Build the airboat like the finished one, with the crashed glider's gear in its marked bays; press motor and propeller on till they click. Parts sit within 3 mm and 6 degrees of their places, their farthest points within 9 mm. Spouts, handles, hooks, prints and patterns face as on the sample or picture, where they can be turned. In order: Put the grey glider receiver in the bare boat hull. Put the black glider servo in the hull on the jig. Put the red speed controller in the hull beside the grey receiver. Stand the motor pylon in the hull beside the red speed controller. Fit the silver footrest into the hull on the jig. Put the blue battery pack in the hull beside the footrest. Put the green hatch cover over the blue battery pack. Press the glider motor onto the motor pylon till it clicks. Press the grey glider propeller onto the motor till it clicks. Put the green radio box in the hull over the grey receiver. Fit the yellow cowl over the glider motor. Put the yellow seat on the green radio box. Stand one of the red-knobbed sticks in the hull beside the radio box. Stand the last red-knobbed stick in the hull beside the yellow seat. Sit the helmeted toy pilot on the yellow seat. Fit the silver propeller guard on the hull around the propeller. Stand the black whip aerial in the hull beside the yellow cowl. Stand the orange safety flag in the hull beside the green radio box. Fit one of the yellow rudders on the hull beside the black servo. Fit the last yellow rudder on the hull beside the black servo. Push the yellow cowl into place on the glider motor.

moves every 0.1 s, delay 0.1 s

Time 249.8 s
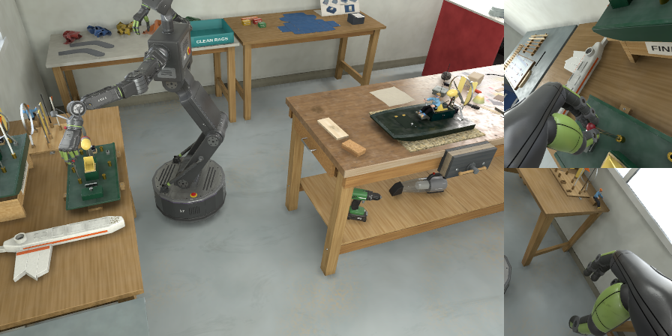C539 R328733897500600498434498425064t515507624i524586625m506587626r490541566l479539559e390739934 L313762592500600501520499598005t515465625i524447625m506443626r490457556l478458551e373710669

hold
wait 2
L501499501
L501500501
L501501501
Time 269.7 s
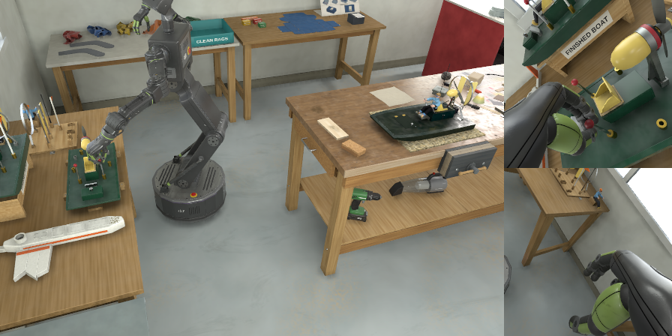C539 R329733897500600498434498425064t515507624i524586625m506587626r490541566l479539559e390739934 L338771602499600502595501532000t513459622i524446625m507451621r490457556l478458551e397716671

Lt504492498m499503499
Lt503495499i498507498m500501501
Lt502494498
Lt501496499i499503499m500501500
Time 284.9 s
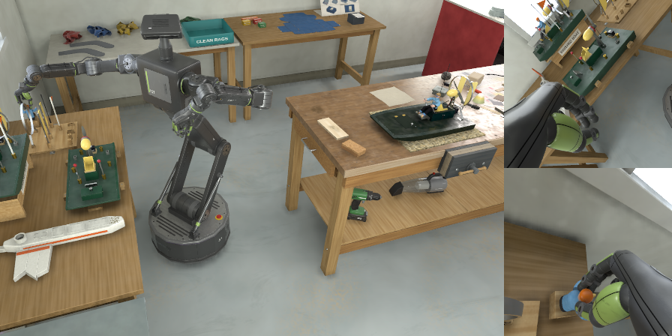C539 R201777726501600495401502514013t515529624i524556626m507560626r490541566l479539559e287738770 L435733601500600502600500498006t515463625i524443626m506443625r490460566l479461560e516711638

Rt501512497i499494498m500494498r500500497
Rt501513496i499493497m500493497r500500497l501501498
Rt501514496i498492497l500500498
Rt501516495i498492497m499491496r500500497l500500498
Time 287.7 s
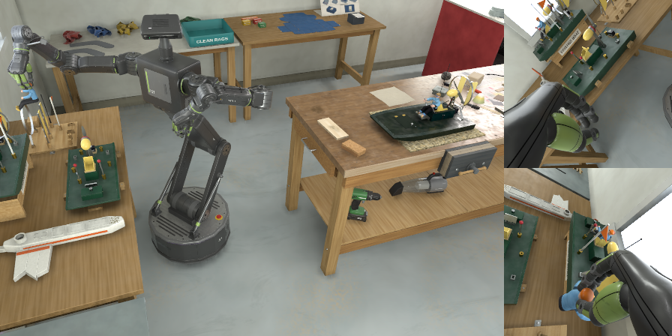C539 R261707652503600502496502400011t515532624i524555625m507560626r490543556l478542551e277713725 L435733601500600502600500498006t515463625i524443626m506443625r490460566l479461560e516711638

R546501456499469500500
R547506457500469500500
R548508459500469499500
R548513460500470499500
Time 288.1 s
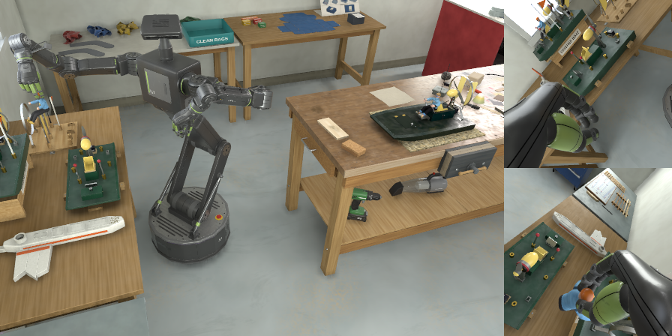C539 R281709633502600504542503409011t515532624i524555625m507560626r490543556l478542551e282710708 L435733601500600502600500498006t515463625i524443626m506443625r490460566l479461560e516711638

R548518463500471500500
R549521465500472500500
R548526468500473500500
R547531471499473500500e525504471
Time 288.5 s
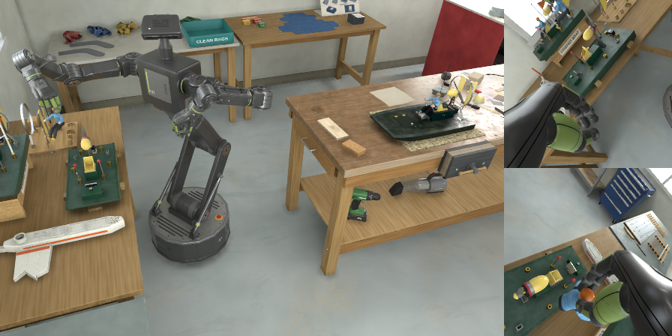C539 R302717617501600505576503435011t515532624i524555625m507560626r490543556l478542551e292710689 L436733601500600502600500498006t515463625i524443626m506443625r490460566l479461560e516711638

R544537476499474499500e521502477
R539541480500476499500e523505478
R531546485500480500500i498490496m499487493
R524546490500484500500
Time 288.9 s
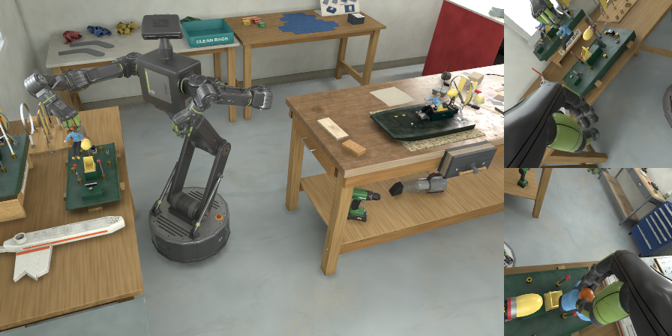C539 R321734606499600506594503467011t515532624i524555625m507560626r490543556l478542551e302712678 L436733601500600502600500498006t515463625i524443626m506443625r490460566l479461560e516711638

R514538496499491500500
R506528501t502519494i498491497m498488495
R501514503t502517494i498492497m498489495
Rt501515496i498494498m499491496
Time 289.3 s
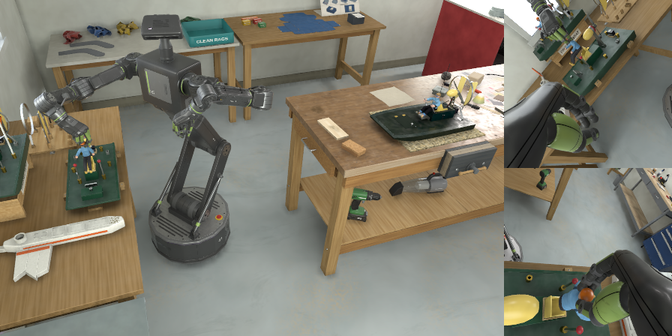C539 R326750604498600505598503478010t516532624i524555625m506559625r490543556l478542551e306721675 L436733601500600502600500498006t515463625i524443626m506443625r490460566l479461560e516711638

Rt501515495
hold
hold
hold
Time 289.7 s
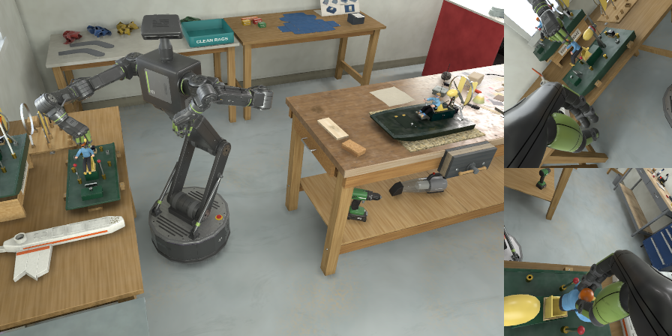C539 R326750604498600505597503478011t516531624i524555625m506559625r490543556l478542551e306722675 L436733601499600502600501498006t515463625i524443626m506443625r490460566l479461560e516711638

R498499503
hold
hold
hold
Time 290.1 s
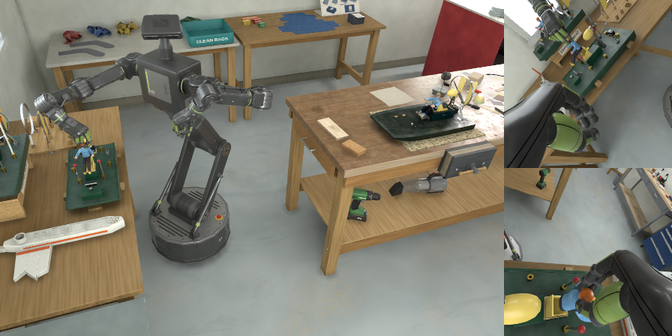C539 R326750604498600505597503478011t516531624i524555625m506559625r490543556l478542551e306722675 L435733601500600502600500498006t515463625i524443626m506443625r490460566l479461560e516711638

R499500503499498499500
R499501504498496499500
R499504504498496499500
R499507503
R499510503
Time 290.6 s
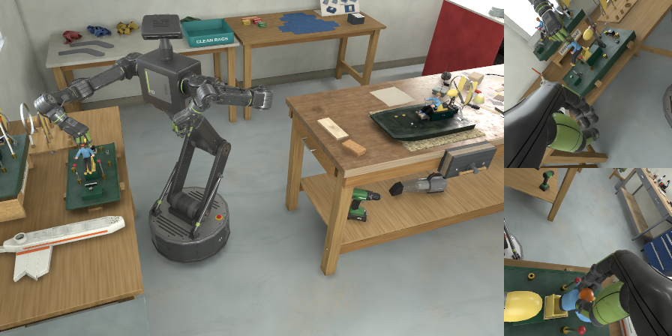C539 R325751605499600503598501482011t516531624i524555625m506559625r490543556l478542551e305723676 L436733601500600502600500498006t515463625i524443626m506443625r490460566l479461560e516711638

R500511502
R500510502
R500509502
R500508503
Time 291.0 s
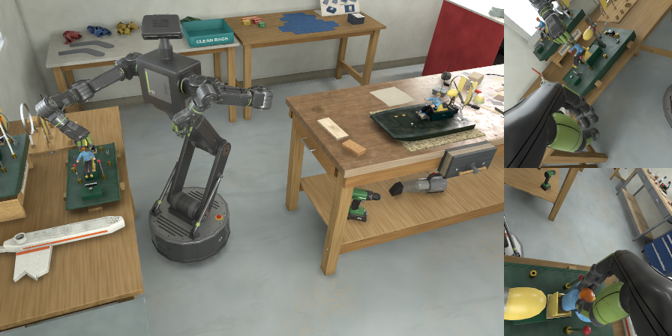C539 R325756605500600502598501482011t516531624i524555625m506559625r490543556l478542551e305726676 L435733601500600502600500498006t515463625i524443626m506443625r490460566l479461560e516711638

R500506503t500515495i498493497
R499503502
hold
hold
